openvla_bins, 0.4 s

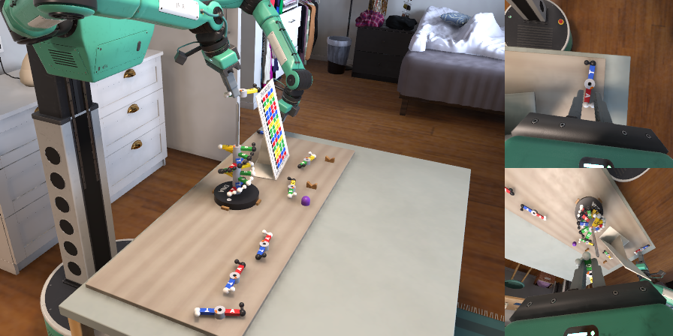R -50 -201 1233, 30 73 61, -48 -43 76, 11. L 93 -159 1780, -34 72 60, 51 -39 76, 21. Base. Camera 770, 3 -88 -48

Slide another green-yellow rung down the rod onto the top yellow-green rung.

119 130 140 128 128 128 1 128 128 128 128 128 128 49 128 128 128
